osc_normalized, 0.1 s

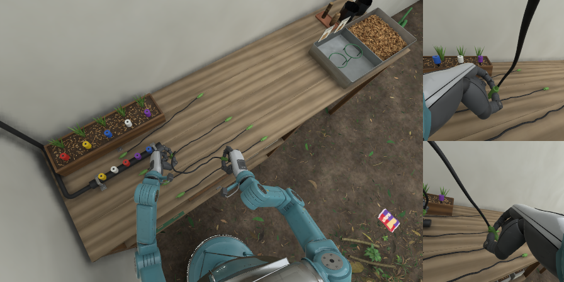R 527 -79 182, 42 28 -86, 88 -37 31, 2, tips 21 35 106, 18 58 109, 6 45 62. L 612 104 131, 22 -72 -66, -96 -29 0, 3, tips 18 -34 106, 21 -58 107, 6 -45 62. Base. Camera 308 102 1047, 33 -17 -93, -31 -95 7

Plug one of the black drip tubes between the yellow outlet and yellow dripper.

[0.000, 0.000, 0.000, 0.000, 0.000, 0.000, 1.00, 0.000, 0.000, 0.000, 0.000, 0.000, 0.000, 0.000, 0.000, 0.000, 0.000, 0.000, 0.000, 0.000, 0.000, 0.000, 1.00, 0.000, 0.000, 0.000, 0.000, 0.000, 0.000, 0.000, 0.000, 0.000, 0.004, -0.004, 0.003]
